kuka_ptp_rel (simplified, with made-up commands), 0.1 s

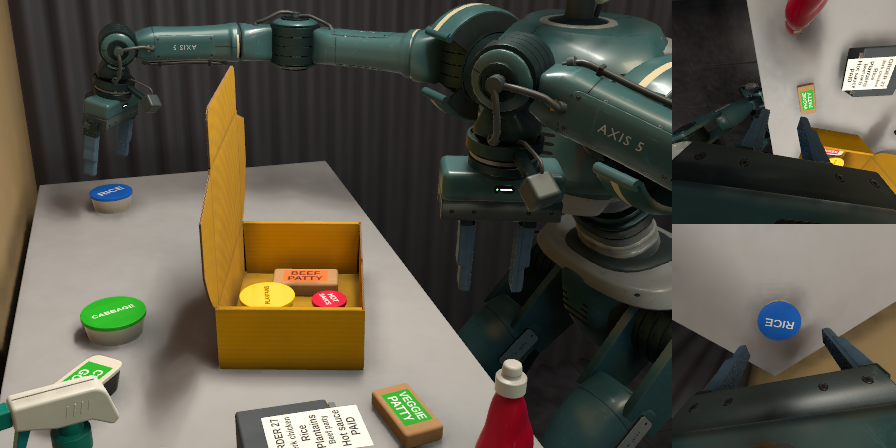R joints 91 50 -88 42 -97 81 -149, 593 -541 96, 17 -12 -98, 63 78 1, 102. L joints 99 72 -75 123 109 -106 -61, 339 287 202, -2 -6 -100, 90 -44 1, 40. Torso joints 272. Base. Camera 768 888 577, -36 -84 -40, -92 40 0

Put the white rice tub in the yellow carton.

R: PTP_REL {A1 -0.55, A2 -0.01, A3 -0.01, A4 -0.07, A5 0.07, A6 -0.48, A7 0.23}
